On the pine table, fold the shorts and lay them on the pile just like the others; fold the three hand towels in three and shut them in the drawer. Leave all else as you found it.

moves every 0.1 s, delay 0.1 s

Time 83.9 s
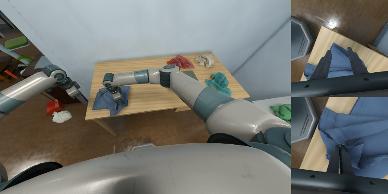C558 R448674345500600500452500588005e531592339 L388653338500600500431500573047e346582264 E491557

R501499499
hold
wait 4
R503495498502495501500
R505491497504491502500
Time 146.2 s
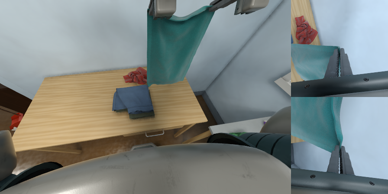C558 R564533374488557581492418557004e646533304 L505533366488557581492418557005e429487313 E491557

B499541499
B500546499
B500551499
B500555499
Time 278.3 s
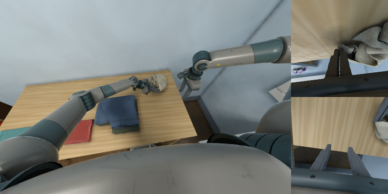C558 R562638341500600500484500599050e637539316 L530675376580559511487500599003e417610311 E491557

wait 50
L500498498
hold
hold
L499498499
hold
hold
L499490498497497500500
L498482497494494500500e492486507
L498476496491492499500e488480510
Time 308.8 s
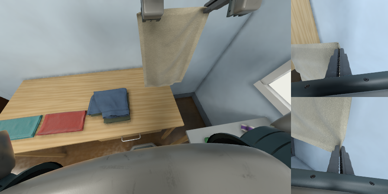C558 R557533370489557581492418557004e645512296 L498533362489557581492418557003e421489313 E491557

hold
hold
hold
hold
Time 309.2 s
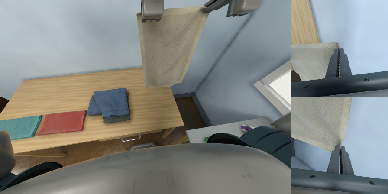C558 R557533370489557581492418557004e645512296 L498533362489557581492418557003e421489313 E491557

hold
hold
hold
hold
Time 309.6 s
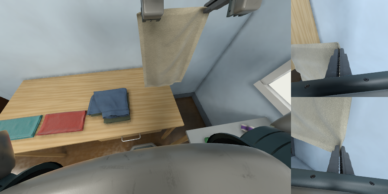C558 R557533370489557581492418557004e645512296 L498533362489557581492418557003e421489313 E491557

hold
hold
hold
hold
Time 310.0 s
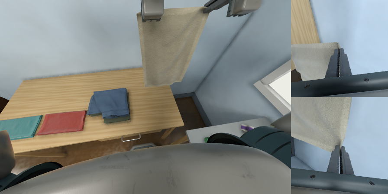C558 R557533370489557581492418557004e645512296 L498533362489557581492418557003e421489313 E491557

hold
hold
hold
hold
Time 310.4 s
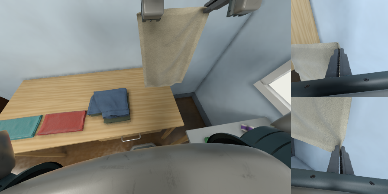C558 R557533370489557581492418557004e645512296 L498533362489557581492418557003e421489313 E491557

hold
hold
R493501510 L493499509
R487504521 L487500520
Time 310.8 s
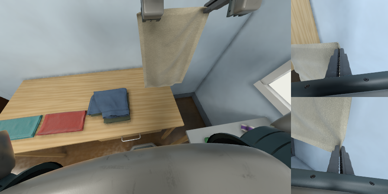C558 R557533370489557581492418557004e645512296 L498533362489557581492418557003e421489313 E491557

R482507531 L481502530
R480509535 L479504535
R481510535 L479505536
R482510534e483498522 L481506535
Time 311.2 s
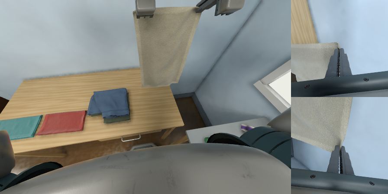C558 R553535380489558581492418557004e641511302 L493534371489558581492418557003e416492314 E491557

R483511533 L483506534
R484512533 L483507533
R484513534 L483509533
R484515534 L483511534
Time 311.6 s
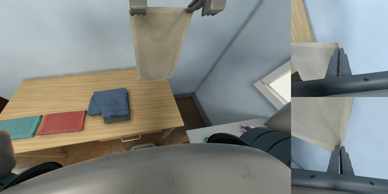C558 R548539391489558581492418557004e635511308 L488536383489557581492418557003e412497316 E491557

R485515534 L484511534e492515505
R486515534 L486511534
R487516534e481505521 L486512534500500500500
R487517536500500501500 L487514536499500500500
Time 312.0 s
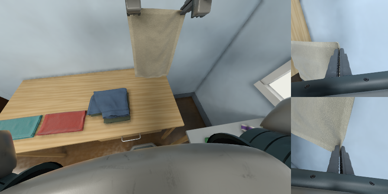C558 R544544402489558581492418557004e630512315 L484540393489558581492418557003e409501317 E491557

R486519538499500500500 L486517538
R486521540498500500500 L486521540498500500500
R487523539 L487523539
R488523536499500500500 L488525536498500499500
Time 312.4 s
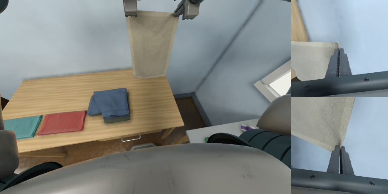C558 R539552416489560580492420559004e622515323 L479547407489560580492420559003e408509320 E491557

R491524528499500500500e481509518 L491525528
R493523519498500500500e485508514 L493525519498500499500
R496523508497500500500 L496525507497500500500
R498524498496500499500 L498524497496500500500
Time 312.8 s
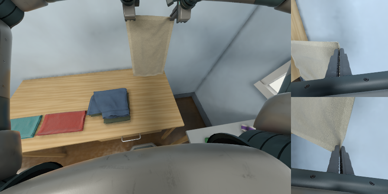C558 R537559423489561579492421560004e618516327 L477554415489561578491421561003e409514322 E491557

R500525489495500499500 L500524488495501499500e499509503
R501525482494500499500 L501525482494500499500
R502525478493500499500 L502526477494500499500
R502526475493500499500 L502527474493500499500
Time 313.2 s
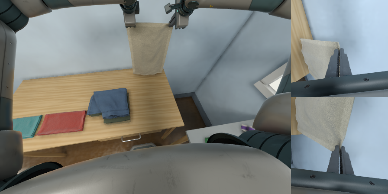C558 R537567420490565575491424564004e618519328 L477562412490565575491424565003e408517323 E491557

R503527474492500499500 L502527473493500499500
R502528473492500499500 L502528472492500499500
R503528472491500499500 L502529471492500499500
R503529471491500499500 L503529469491500499500
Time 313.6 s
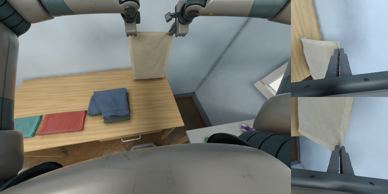C558 R538575413490571570490429570004e620521327 L478571404491571570491430570003e407519323 E491557

R503529469491500499500e503505499 L503529468491500499500
R503529467491500499500 L503530466491500499500
R503529466491500499500 L503531465492500499500
R503530465491500499500 L503531463492500499500e497512502
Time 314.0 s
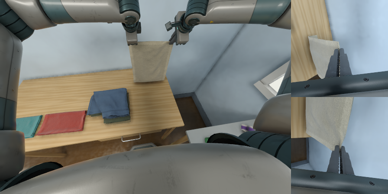C558 R539585404491577563490436576004e622523326 L480581395491577563490436576003e405523324 E491557

R504530464491500499500 L504530463492500499500e498511502
R504530464491500499500 L504530462491500499500e498512502
R504529464491500498500 L504530462491500499500e500514503
R503529464491500498500 L504530463491500499500e499515503
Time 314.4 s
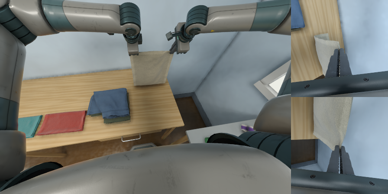C558 R541594393492582556489443582004e624526325 L481590384492582556489443582003e404526325 E491557

R503528464491500498500 L503529464491500498500e500516503
R503528465491500499500 L503529464491500498500e498516502
R503527465491500499500 L503529464491500498500
R504527466491500499500 L504528464491500499500
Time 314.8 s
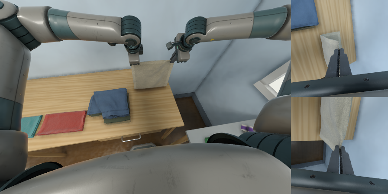C558 R542604383493587548488451586004e626528325 L483600373494587548488451587003e404531325 E491557

R504527466490500499500 L504528465490500499500
R504527467490500499500e500506501 L504528465490500499500
R503527467490500498500e499508503 L503528466490500499500
R503527467490500498500e499508503 L503528466490500499500
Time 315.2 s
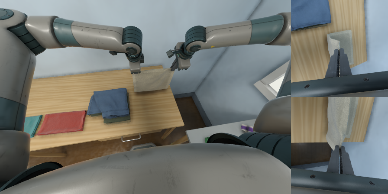C558 R544612373494592540488460591004e627531324 L484609363495592539488460591003e404536326 E491557

R503527466490500498500e499510503 L503528466490500499500
R503526467490500499500e499510502 L503527466490500498500
R504525467490500499500 L504527465490500498500
R504524467489500499500 L504525466490500498500
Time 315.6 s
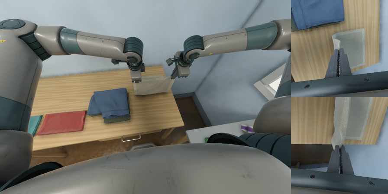C558 R545621363496595530487470594004e627534325 L485618353496595530488470595003e404541327 E491557

R504523466489500498500 L503525465490500499500
R503522467490500498500 L503523465490500499500
R503521466490500498500 L503522465490500499500
R503519466490500499500 L504520466490500499500
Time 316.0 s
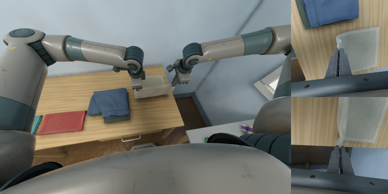C558 R546629353497598520487480597004e628537325 L487626342497598519487480597003e404547327 E491557

R503518466490500499500e501506501 L504519465491500499500
R504517466491500499500 L504518465491500499500
R504516467492500499500 L503517465492500499500
R503516466492500499500 L503517466492500499500
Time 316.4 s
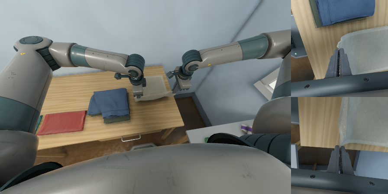C558 R548635343498599510487490599004e628540325 L488632332498600510487490599003e405553327 E491557

R503515466492500499500 L503516466492500499500
R503515466492500499500 L504516465492500499500
R504514466492500499500 L504515465492500499500
R504514465491500499500 L504514465492500498500e502514499
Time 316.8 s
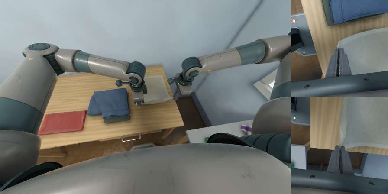C558 R549640334499600502487498599004e629543325 L490637322499600501487498599003e406559327 E491557

R504513465491500498500e499508501 L503514465492500498500e502515498
R503512466492500498500e498506503 L503513465492500499500
R503511466492500498500 L503512466492500499500
R503511465492500499500 L504512465492500499500
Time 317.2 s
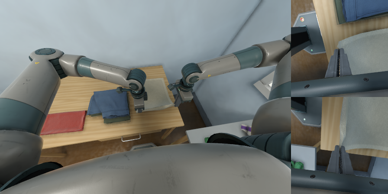C558 R550644323501600493487507599004e629546325 L491642311501600493487507599003e407563327 E491557

R504510466492500499500 L504511465493500499500
R504509465492500499500 L504510464492500499500
R504509465492500499500 L504509465492500499500
R503507467492500499500 L503508466493500499500
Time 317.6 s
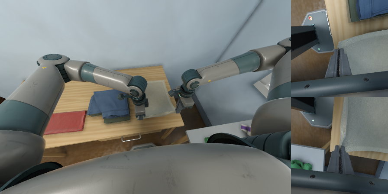C558 R552648313502599485487515598004e629549325 L492645301502599485487515598003e408569327 E491557

R502505475 L502506475495500499500
hold
hold
hold
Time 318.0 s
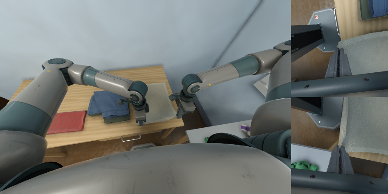C558 R552649306502598480487520597004e629552325 L493648294503598480487520597003e409573326 E491557

hold
L499499499
hold
hold
hold
R500500499 L499499500
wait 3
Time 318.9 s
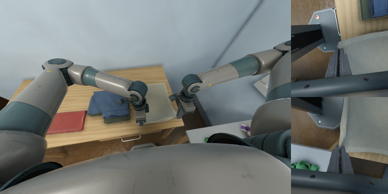C558 R553650306502598480487521597004e629553324 L493647294503598480487521597003e409574326 E491557

R499500506499500500500e496495503 L499500506499500500500
R499501512 L499500513
R499502519498500499500 L499501520498500500500
R499503522498500499500 L499501523498500499500
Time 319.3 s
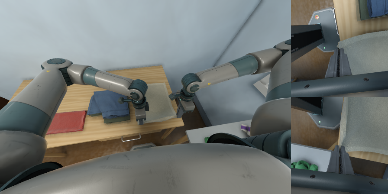C558 R553650308502598479487521597004e629552325 L493648296503598479487521597003e409573326 E491557

R499504522497500499500 L499502525498500499500
R499504522 L499502526498500499500
R498505523498500500500 L498503526498500500500
R498505523498500500500 L497503527498500500500
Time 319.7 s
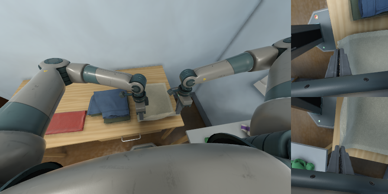C558 R553652315503597476487524596004e628551326 L493648304503597476487524596003e407573325 E491557

R497506524497500500500 L496504528497500500500
R496506525496500499500 L496505529496500499500
R496507526495500499500 L495507530495500499500
R495508526495500499500e481503514 L495508531495500499500
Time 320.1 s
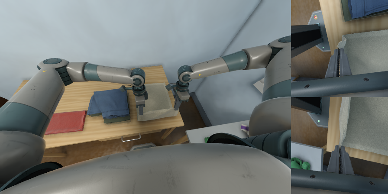C558 R552654323503596473487527595004e625552328 L492650313503596473487528595003e406573325 E491557

R496509526495500499500 L494510532495500499500
R496510526495500499500 L495510532495500499500
R496510526495500499500 L495511531495500499500
R496511525494500499500 L495512530495500499500
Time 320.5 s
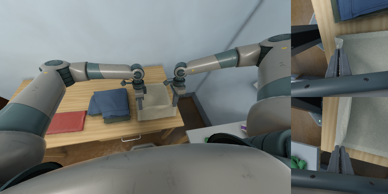C558 R551657331504594467488533594004e620553331 L491653323504594467488534593003e407575325 E491557

R496511523494500499500 L495513528495500499500
R496512522494500499500 L496514526495500499500
R496512520494500499500 L496515525495500499500
R496513520494500499500 L496516524494500499500
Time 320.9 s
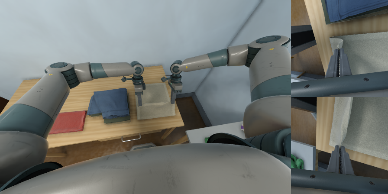C558 R550661339505592461488539591004e615556335 L490657332505592461488539591003e409577325 E491557

R497513518494500499500 L496517523494500499500e520510503
R497514517494500499500 L496517521494500499500
R497514516494500499500 L496517520494500499500
R497514514494500499500 L497517518495500499500
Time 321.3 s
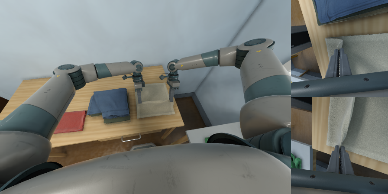C558 R549665345506589455488546588004e609560338 L489663340506589454488546588003e415580325 E491557

R497513512494500499500 L497516515495500500500
R498512511495500499500 L497516513495500500500
R498512509495500499500e477514508 L498515512495500499500
R498512509495500499500e477514507 L498515511495500499500
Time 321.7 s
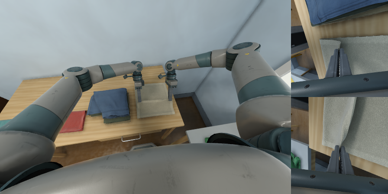C558 R548669349507586449489551585004e603565340 L488668345507586449489552585003e421584325 E491557

R498512507495500499500e478515506 L498515509495500499500
R498511505495500500500e480516505 L498515507496500500500
R499507503496500500500 L498510505497500500500
L499505502
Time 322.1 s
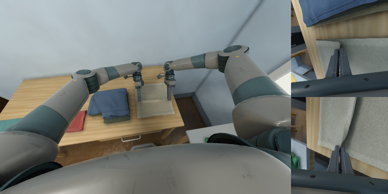C558 R548673352507583445489556582004e597569342 L488673348508583444489556582003e429588325 E491557

R500501499
hold
hold
hold
R499498500500500500526 L499499499500500500527
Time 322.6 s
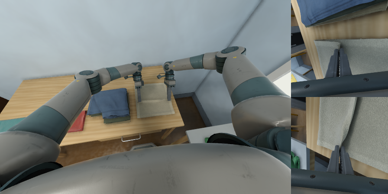C558 R548674352507582443489557581004e595570342 L487674349507582443489557581003e431589325 E491557

R499498501 L499498499
hold
R499498501 L500498498
R499498503502500500500 L499499500502500500500
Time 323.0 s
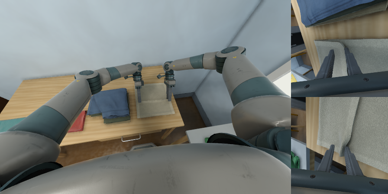C558 R548674352507582443489557581030e595570342 L487674349507582443489557581030e432589325 E491557

R498499506504500500500 L499499503504500500500
R498499510506500500500 L498500507507500501500
R497501513508500501500 L497501510508500501500
R497502516510500501500 L497502513510500501500
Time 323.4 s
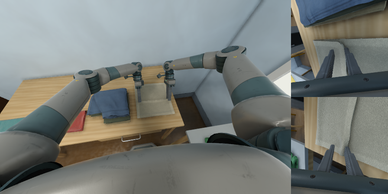C558 R547674354507584446489555583030e595570342 L487674350507584446489555583030e430588325 E491557

R497503518512500502500 L497502515512500501500
R497503520514500502500 L497503517514500502500
R497503520515500502500 L497503518515499502500
R496502522516500502500 L497503519516500502500
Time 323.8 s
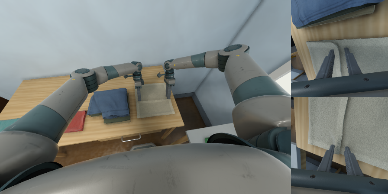C558 R547675360506590456488545589030e597568342 L487675355506590456488544589030e427586325 E491557

R496501523516500502500 L496502521516500502500e491490502
R495498525515500502500 L496498522515500501500e493488504
R496494527514500502503 L496494525514500501500
R496488531514500502500 L495488528513500501500
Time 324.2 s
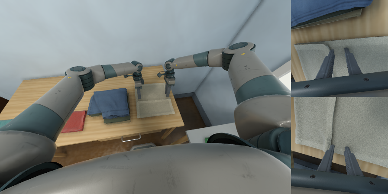C558 R546676367504596471487529595030e600565342 L486676361503596471487529595030e424583326 E491557

R496484534513500502503 L493484531513500502506
R495482538512500501500e496487503 L492482535512500502500
R495482541511500501506e491490505 L491482538511500501506
R494485544509500501500e485494507 L491486541509500501500
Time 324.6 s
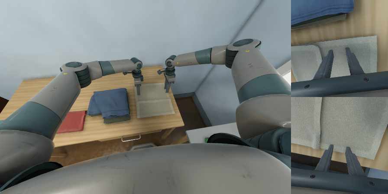C558 R545672377502599485487515598036e601562342 L484672371502599485487515598036e422578327 E491557

R495490545506500501504 L490489542507500500504
R495495543505500501500 L491495539505500500500
R496499540504500500500 L491499536504500500500
R496502533 L493503530
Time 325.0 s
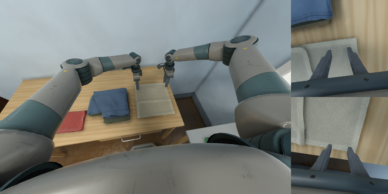C558 R543669392501600492487508599046e596560344 L481669384501600493487507599046e425576328 E491557

R497504526 L493505524
R498503516 L495504515
R499501508501500500503 L496502508501500501503
hold
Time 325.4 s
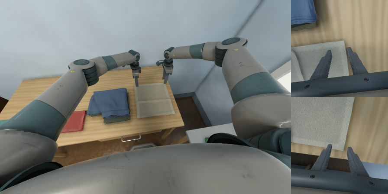C558 R542670401501600494486506599046e590563345 L479670392501600494487506599046e432577328 E491557

hold
hold
R499499499
hold
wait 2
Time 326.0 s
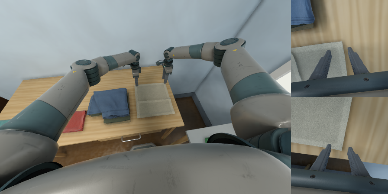C558 R542670402501600495486505599049e590563345 L479670393500600495487505599049e433577329 E491557

hold
hold
L499498498
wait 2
R500508496501500500500 L498508498
R501517494 L497517498501500500500
R501522494 L497521498
R500520496 L498519498
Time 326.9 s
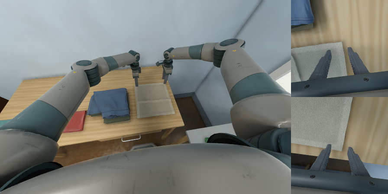C558 R543672401501600495486505599049e590565345 L479672394500600495487505599049e434578328 E491557

R499515498 L499516498
R499512498 L499512499
R499509499 L499509498
R499506499501500500494 L499506498501500500494
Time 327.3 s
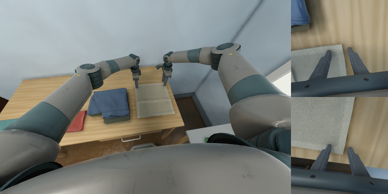C558 R543678401501600496487505599049e589568345 L478678393500600496487504599049e436582327 E491557

R500503498 L499503497
R500501497500500500494 L499501496500500500496
R500501496 L500500495e505499500
R500501495499500500494 L500500495499500500495
